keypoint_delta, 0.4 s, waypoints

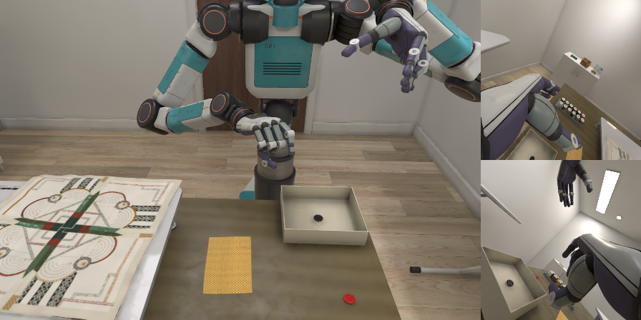R 89 400 623, 35 64 -68, 42 -76 -50, 35, tips 15 10 113, 15 85 114, 7 36 86, -9 31 78, -18 33 71. L 229 169 565, -74 42 -53, -63 -13 76, 93, tips 15 10 122, 21 -103 119, 4 -105 123, -13 -106 119, -28 -101 98. Camera 1273, -1 54 84, 100 1 0

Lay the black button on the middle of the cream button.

done
